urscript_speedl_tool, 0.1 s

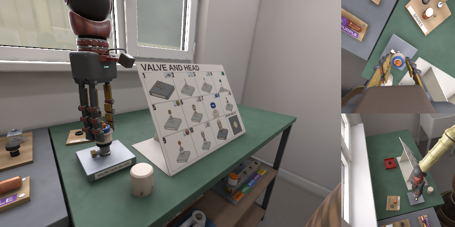R -166 165 364, 0 100 0, 25 0 97, 45. Base. Camera 1046, 1 31 95, 100 -4 0

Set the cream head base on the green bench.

speedl(in_tool([-0.001, -0.001, -0.009, 0.00, 0.00, 0.00]), a=5)
rq_move(187)
set_base([0.000, 0.000, 0.00])
